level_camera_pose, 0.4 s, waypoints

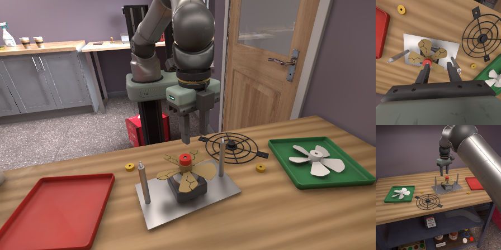R 8 254 396, 0 100 0, 78 0 63, 44. Base. Camera 1258, -2 50 86, 100 3 0
R502563349500600500578500563044 B500500500

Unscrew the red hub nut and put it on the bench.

R496564342500600500586500551044
